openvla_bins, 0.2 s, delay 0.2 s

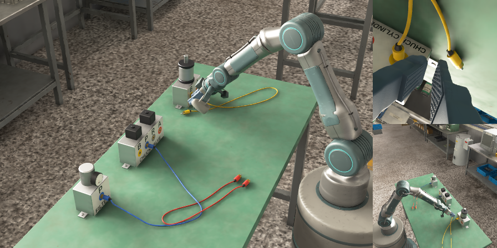R 26 -92 2100, -47 37 80, -41 71 -57, 12. Base. Camera 1180, -1 -82 -57

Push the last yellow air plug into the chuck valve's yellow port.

125 131 135 127 128 129 33 128 128 128
